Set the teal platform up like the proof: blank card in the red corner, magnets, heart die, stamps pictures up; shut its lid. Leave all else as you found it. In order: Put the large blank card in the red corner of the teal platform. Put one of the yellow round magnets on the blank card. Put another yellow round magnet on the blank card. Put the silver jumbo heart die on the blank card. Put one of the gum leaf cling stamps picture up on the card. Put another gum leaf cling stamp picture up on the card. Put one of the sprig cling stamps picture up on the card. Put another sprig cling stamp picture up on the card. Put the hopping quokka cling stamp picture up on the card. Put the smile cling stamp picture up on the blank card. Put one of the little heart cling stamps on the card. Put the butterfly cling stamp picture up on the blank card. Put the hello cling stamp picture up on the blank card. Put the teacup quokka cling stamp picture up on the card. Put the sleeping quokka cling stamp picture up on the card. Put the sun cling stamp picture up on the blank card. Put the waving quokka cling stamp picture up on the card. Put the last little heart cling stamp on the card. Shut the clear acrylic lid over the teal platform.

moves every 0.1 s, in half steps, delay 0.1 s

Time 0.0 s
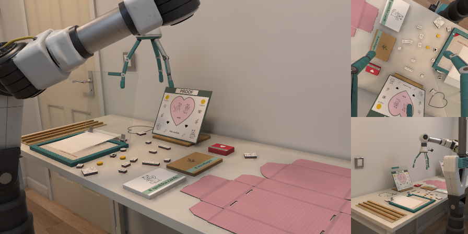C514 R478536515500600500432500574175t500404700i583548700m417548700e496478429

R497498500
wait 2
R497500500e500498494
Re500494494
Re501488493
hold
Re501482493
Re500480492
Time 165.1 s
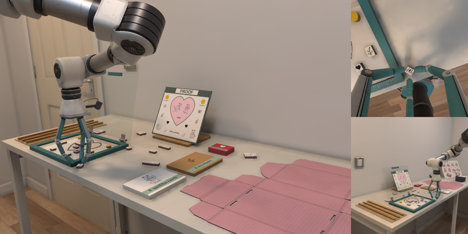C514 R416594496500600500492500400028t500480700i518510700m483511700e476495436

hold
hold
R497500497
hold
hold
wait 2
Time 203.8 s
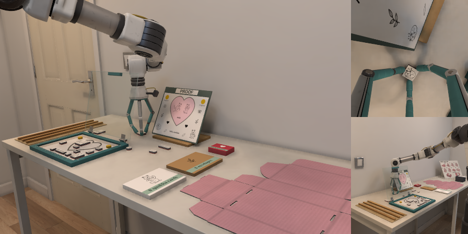C514 R459597584500600500419500441031t500481699i522512700m481511700e476498499

R500462494500498500500i492497498m508497498
R508428488500492500500i492498498
R517398478500482500500
R533372460500468497500i492497498m508496498
R548362444498458496500
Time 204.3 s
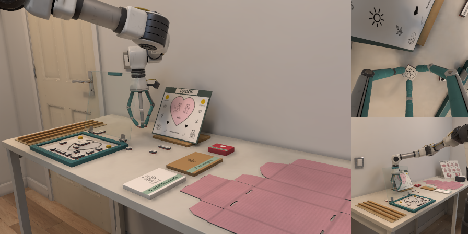C514 R461583581501600500424501435030t500482699i521512699m481510700e481489496

R565368424496452496500
R579390409493454496500
R591432396490464493500
R595476386488474492500
R575514371488480492500
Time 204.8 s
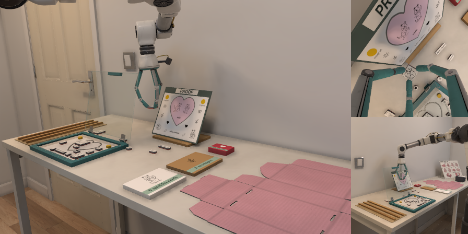C514 R478564563505600497446500416030t500482699i521512699m481510700e488456484

R544536362490478493500
R487544359491472498500
R438544366494464500500
R400540375496460504500
R379536386497456506500
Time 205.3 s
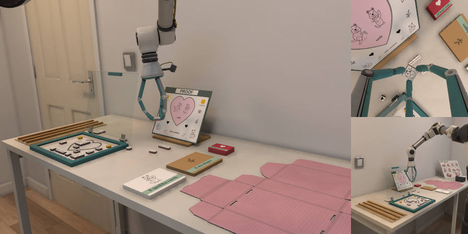C514 R476572536509599493465497406030t500482699i521512699m481510700e486437479

R363532404498452509500e501506499
R350530430499448510500
R340524469499448510500
R336518503499446507500
R334512529499446507500
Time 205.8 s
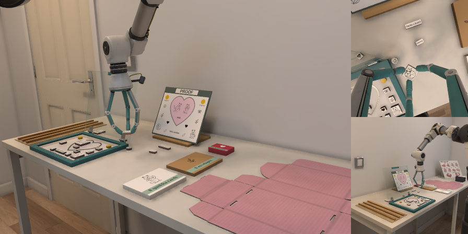C514 R446578524505600495501495400030t500482699i521512699m481510700e488445481

R335510543500446506500
R337508547502448507500
R335508548503448505500
R335508548503448505500
R333508548503448505500e416680575
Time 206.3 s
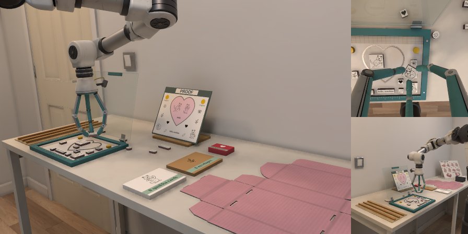C514 R412581534502600497538496408030t500482699i521512699m481510700e484487491

R334508547503446503500e400654585
R337508547504448504500
R348514543504450504500
R366522538504456504500
R405532525504470501500
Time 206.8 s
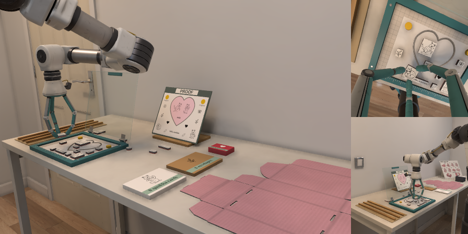C514 R380584544500600500568500427030t500482699i521512699m481510700e461514508

R445536513503482500500
R479528503
Rt500504499i491496498m509497498
hold
hold
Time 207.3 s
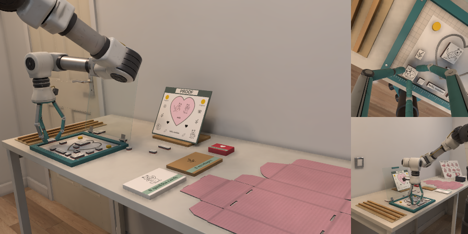C514 R374589546500600501574500433030t500482699i521512699m481511700e455518511

hold
R497506497499500501500
R496514496
R496522496
R496524496
R497520497
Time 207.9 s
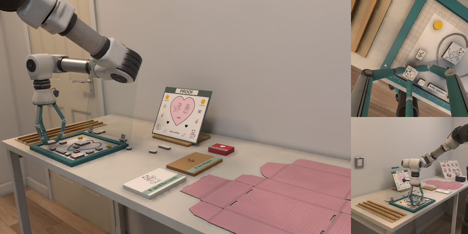C514 R373592546500600500574500433030t500482699i521512699m481511700e455519510

R497514497
hold
hold
hold
hold
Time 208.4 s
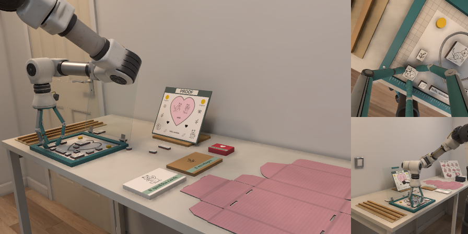C514 R373594546500600500574500433030t500482699i521512699m481511700e455520510

Rt500502500i495498499m505498499
R500498497t500501500i500500501m500500501
Rt500499500i501500500m499500500
Rt500498500i501501500m499501500
Rt500497499i502501499m498501499
Rt500497500i502502500m498502500
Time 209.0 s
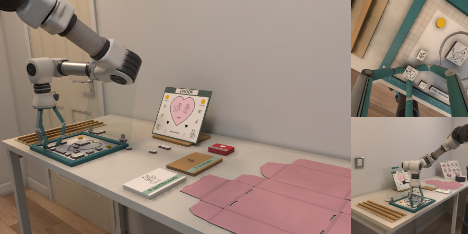C514 R373594546499600500574500433034t500480699i523513700m479511700e455520510

Rt500494501i503502500m496502500
Rt500494501i501501500m497502500
hold
Ri499500500
R497490497t500499500m499501500
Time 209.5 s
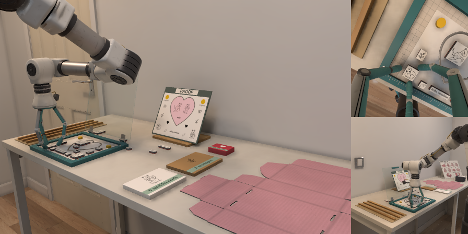C514 R373594546500600500574500433043t500472700i525514700m476513700e455520510

R497476497
R499462499
R499456499
R499462499
R497474497
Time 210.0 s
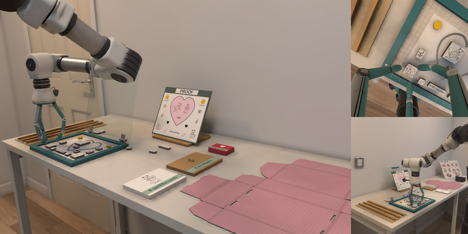C514 R373588546499600500574501433044t500472700i525514700m475514700e455518511

hold
hold
R500498497
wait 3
Rt500503500i497498500m495503501
hold
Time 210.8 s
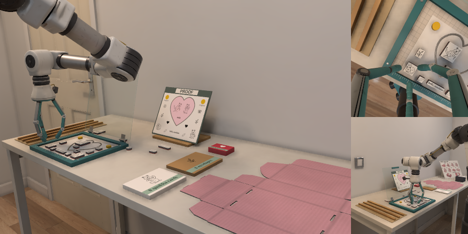C514 R373587546499600500574500433044t500472700i524514700m474515700e455518512

Rt500503500i497498500m495503501
Rm495503501
Rm495503501
Rm495503501
Rm495503501
